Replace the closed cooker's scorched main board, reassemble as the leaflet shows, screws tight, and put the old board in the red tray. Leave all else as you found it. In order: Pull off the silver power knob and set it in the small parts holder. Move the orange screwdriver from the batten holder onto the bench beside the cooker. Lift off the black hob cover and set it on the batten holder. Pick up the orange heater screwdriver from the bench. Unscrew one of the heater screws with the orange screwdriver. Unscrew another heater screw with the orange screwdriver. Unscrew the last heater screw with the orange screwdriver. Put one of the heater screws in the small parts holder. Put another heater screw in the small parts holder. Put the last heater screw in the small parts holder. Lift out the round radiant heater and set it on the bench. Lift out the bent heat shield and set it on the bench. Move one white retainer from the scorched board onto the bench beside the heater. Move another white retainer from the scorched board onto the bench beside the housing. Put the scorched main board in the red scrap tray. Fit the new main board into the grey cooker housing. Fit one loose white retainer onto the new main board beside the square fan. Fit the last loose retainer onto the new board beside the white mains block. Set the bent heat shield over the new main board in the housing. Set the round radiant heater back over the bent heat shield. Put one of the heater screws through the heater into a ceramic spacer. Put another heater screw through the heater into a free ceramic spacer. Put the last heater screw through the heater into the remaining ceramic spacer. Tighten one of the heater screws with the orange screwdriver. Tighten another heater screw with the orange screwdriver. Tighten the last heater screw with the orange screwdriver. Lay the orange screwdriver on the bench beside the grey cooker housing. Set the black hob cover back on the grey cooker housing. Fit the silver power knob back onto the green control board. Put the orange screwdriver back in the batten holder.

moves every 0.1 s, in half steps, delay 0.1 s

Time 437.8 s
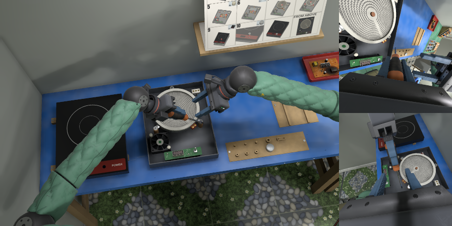C563 R514790404430571490486500599052e670793389 L501799402566574510574433510029e400753288

R457544490
R458542492
R463538494
R468532494
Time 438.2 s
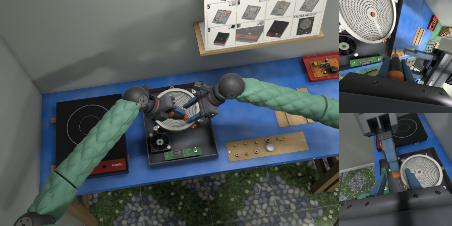C563 R505799402430571490486500599052e663797387 L501799402566574509574433510029e400753288

R482518496
R496504496
hold
R504496498500500500460
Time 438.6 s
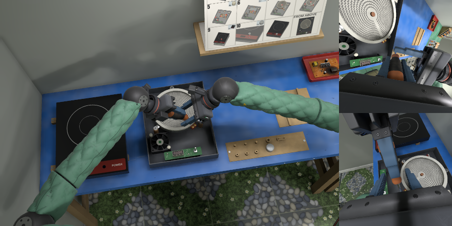C563 R501803402430571490486500599052e659799387 L501799402566574509574433510029e400753289

R502496499500500500460
R502496499501500502460
R501496497501500502462
hold
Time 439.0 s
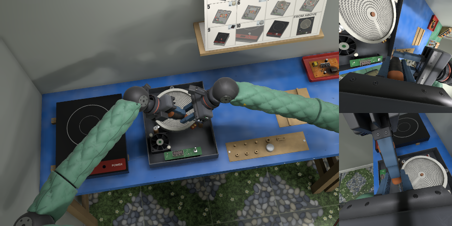C563 R501803402430571490486500599027e659799387 L501799402566575510574433510029e400753289

R504496498 L504496498
hold
hold
L502496499498498501500
hold
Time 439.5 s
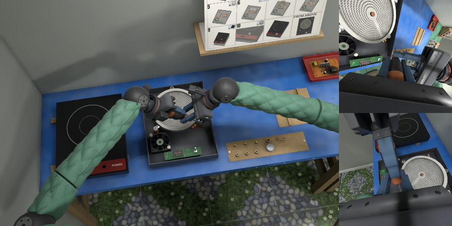C563 R502803402430571490486500599027e659799387 L501799402566574509574433510029e400753289

hold
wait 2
Le508518507
Re489506496 Le512536505
L504498498e515550504
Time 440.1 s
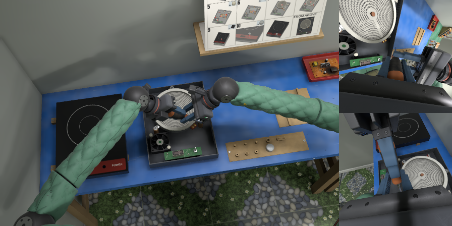C563 R501803402430571490485500599027e659799386 L501799402566575509574433510029e400754289

Le517554503
Le520554503
Le520554503
Le522558504
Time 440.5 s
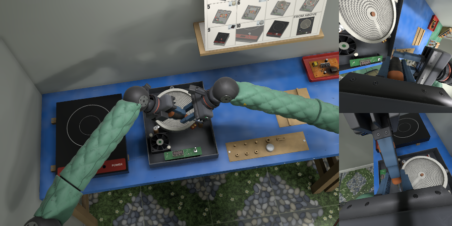C563 R501803402430571490485500599027e659800386 L501799402566575509574434510029e403763287

Le524558503
Le527558504
Le530560505
Le530560505
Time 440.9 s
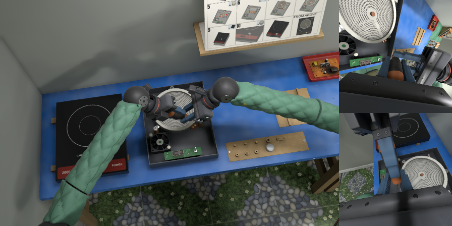C563 R502803402430571489485500599027e659800386 L501799402566575509574434510029e407774286

Le530554505
hold
hold
hold
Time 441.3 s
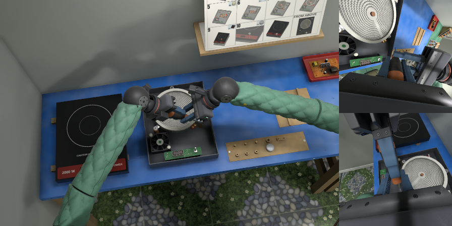C563 R502803402430571489485500599027e659800386 L501799402566575509574434510029e411783286

L502496499500500500523
hold
hold
L504498498500498500500
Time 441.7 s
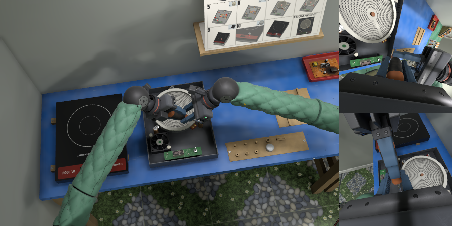C563 R501803402430571490486500599027e659800386 L501799403566575509574433510043e411783286

hold
hold
L495488498
L475466495
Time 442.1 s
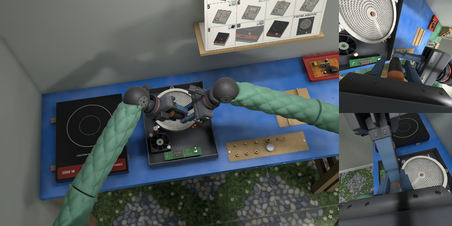C563 R502803402430571490486500599027e659800386 L501799402566575509574433510052e411783286

L455444491
L445432490
L441438490498498501538
L433458491493492504500
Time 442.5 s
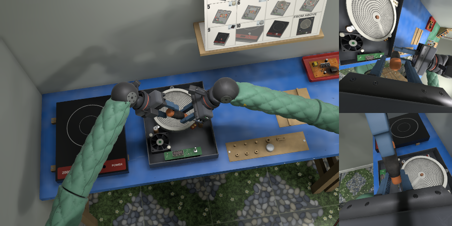C563 R501803402430571490486500599027e659800386 L491788401566575510574433511052e408778283

R502488499 L425486493486486507500
R504460498 L418510497480478510500
R507444501504496498500 L411524496478474514500
R521466505512488492500 L409530497476472514500
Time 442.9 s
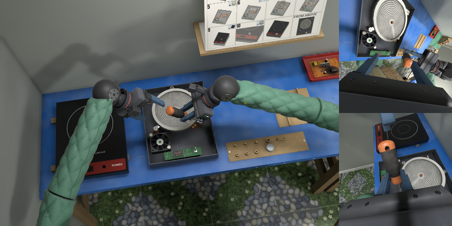C563 R502798402430571490486500599027e659799387 L475787400561579509575439527090e403772279

R530498510521480487500 L408530495479472515500
R537516511524476486500 L409530497479470515500
R538518512525474487500 L409530497479470515500
R538522512522472486500 L411528496480470514500
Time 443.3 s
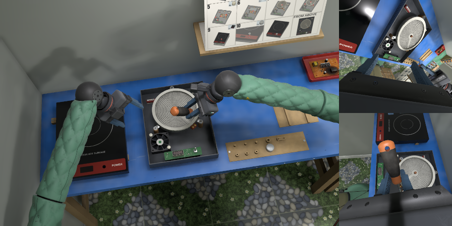C563 R507798404438578492471487595027e661792391 L455794400550586507572454552090e400767274

R538520512522472486500 L411528496483470515500
R538520512521472485500 L408528495483468515500
R538520512520472486500 L410528494483468515500
R538520512520470486500 L408528495486468516500e497490504
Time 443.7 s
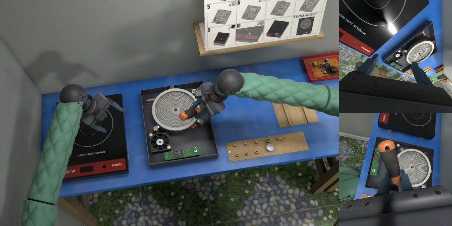C563 R515804407448585493451477584027e665786394 L435801399540591505562469572090e398764271

R538520512520470486500 L411528498486468516500e499492507
R539520511519468484500 L409528497486466516500e502498513
R538520512517468485500 L409528497488466515500e503500514
R537520511514470484500 L411528496490466516500
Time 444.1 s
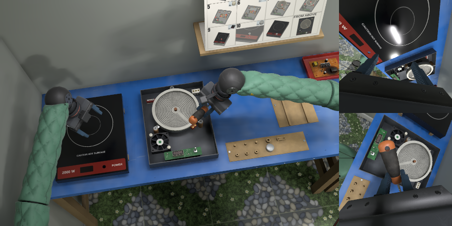C563 R522809410459591494430473566027e668780396 L415808399529596504545483588090e397761269

R538518512514470484500 L409526497490466516500
R539520511514468484500 L408526495491466518500
R538520512512466485500 L411528496493466517500
R538520512512466485500 L408528495493466517500
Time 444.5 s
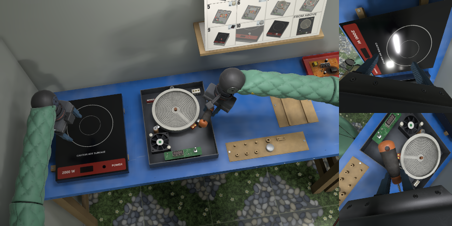C563 R529814412470595496414475546027e670775398 L396814398517598502523494597090e397760269

R538520512512466483500 L409526497493466517500
R538518512510468484500 L409526497496466518500
R538518512508466485500 L413524497497466517500e508504534
R537518511508466485500 L431518497498472514500
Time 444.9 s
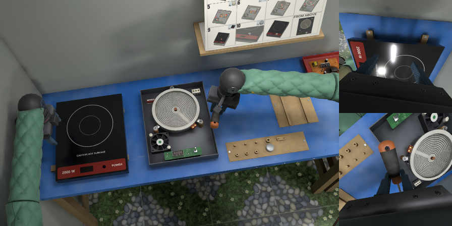C563 R537819416482598498404483521027e672770400 L376821397506600501498499600090e398761271

R538518512507466483500 L454510498498482510500
R540520513506466481500 L479504499499490507500
R538524512505468484500 L496498500
R529536508504476489500
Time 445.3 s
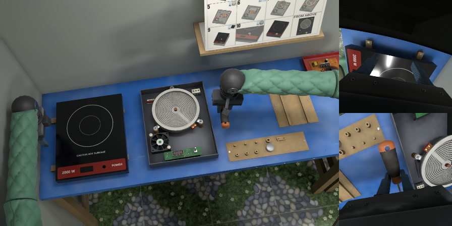C563 R544823418495600499400495496027e673766401 L367824397500600500486500599090e398760274

R518552504501484493500
R509572500
R504582498
R503580496
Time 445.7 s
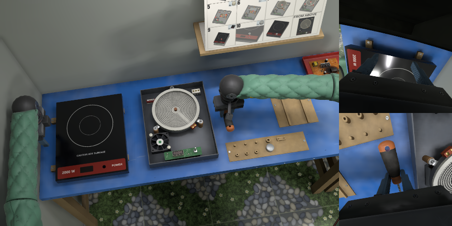C563 R547836420500600500401500486027e673768400 L367824397499600500486500599090e398760273

R504568498
R502546499
R501526497
R501510497
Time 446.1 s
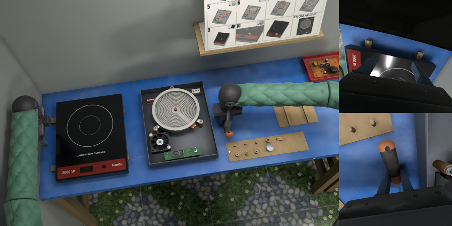C563 R548850420500600500401500486027e672774398 L367824397499600500486500599090e398760273

hold
hold
R502496499500500500517 L501516497
R502492499 L501534497
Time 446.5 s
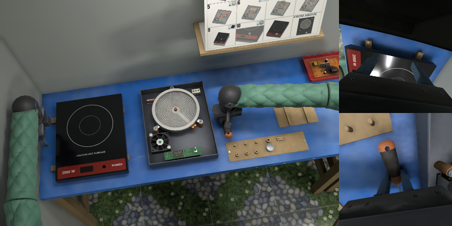C563 R547850419500600500401500486027e671775398 L367824397499600500486500599090e398760273

R502464499 L501540497
R502434499 L501530497500500500500
R502412499 L502514499
R501406497500502500540
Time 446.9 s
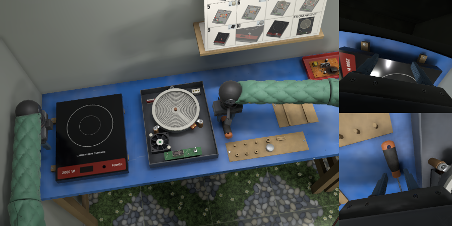C563 R547844420500600500401500486044e672772399 L367832397500600500487500599090e399763274

R487418496500508500540
R468436494500514500525
R445466492500524500500
R426486491500534500500e414522508
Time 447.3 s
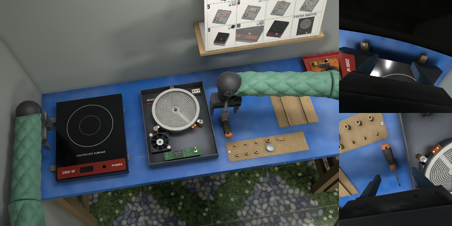C563 R543826419499600501400500493084e670766402 L367832397500600500487500599090e399764274

R418498488500538500500
R418498488500538500500 L503496496
R420496489500538500500
R419496487500538500500
